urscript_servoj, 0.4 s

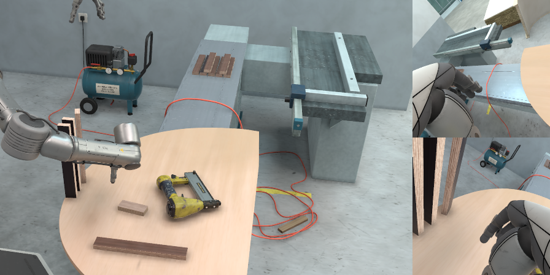R joints -8 84 -18 91 -58 60 109, 392 -483 1006, -22 7 -97, 53 84 -6, 37, tips 13 14 134, 16 88 135, 7 47 80, -11 43 72. L joints 107 40 -59 97 -102 101 -103, 544 -28 1415, 0 0 -100, -100 0 0, 104, tips 9 10 133, 25 -112 135, 6 -113 135, -11 -113 131. Torso joints 886. Camera -252 -1803 1986, 54 68 -49, 80 -60 4
servoj([-0.1413, 1.4584, -0.3158, 1.5943, -1.0079, 1.0497, 1.8989]) # right
rq_move(164) # right
set_thumb([0.013, 0.014, 0.134]) # right
set_index([0.016, 0.088, 0.135]) # right
set_middle([0.007, 0.047, 0.080]) # right
set_ring([-0.011, 0.043, 0.072]) # right
servoj([1.8627, 0.7060, -1.0273, 1.6995, -1.7888, 1.7614, -1.7954]) # left
rq_move(0) # left
set_thumb([0.009, 0.010, 0.133]) # left
set_index([0.025, -0.112, 0.135]) # left
set_middle([0.006, -0.113, 0.135]) # left
set_ring([-0.011, -0.113, 0.131]) # left
set_torso([0.886])

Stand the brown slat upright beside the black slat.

servoj([-0.4970, 1.4418, -0.0315, 1.5879, -1.0006, 0.8268, 1.6369]) # right
set_index([0.016, 0.087, 0.135]) # right
set_middle([0.007, 0.046, 0.080]) # right
set_ring([-0.011, 0.043, 0.071]) # right
servoj([1.8595, 0.7057, -1.0296, 1.7023, -1.7920, 1.7593, -1.7932]) # left
set_torso([0.888])
